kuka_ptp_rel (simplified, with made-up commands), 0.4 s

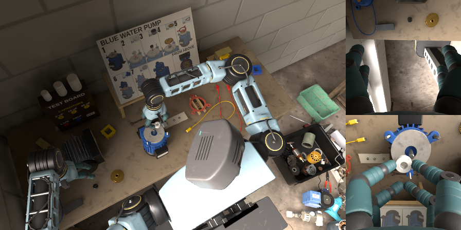R joints 104 14 -91 100 104 -91 -5, 388 23 1038, -1 -1 -100, 0 100 -1, 20, tips 19 -17 131, 19 19 131, -19 7 127, -19 -8 127. L joints 38 128 -23 130 125 -86 108, 292 388 1103, 0 0 -100, 0 -100 0, 112, tips 19 66 131, 19 -66 131, -19 -66 131, -19 66 131. Torso joints 699. Base. Camera -33 219 2009, 38 -25 -89, -48 -87 4

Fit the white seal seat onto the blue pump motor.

R: PTP_REL {A1 -1.04, A2 -1.40, A3 -1.27, A4 -1.01, A5 -1.15, A6 1.41, A7 0.12}
R: GRIP(5.9)
R: SET_thumb({thumb_x 0.0, thumb_y -4.3, thumb_z 1.9})
R: SET_index({index_x 0.0, index_y 4.9, index_z 2.5})
R: SET_middle({middle_x 0.0, middle_y 4.4, middle_z 2.3})
R: SET_ring({ring_x 0.0, ring_y -4.2, ring_z 2.2})
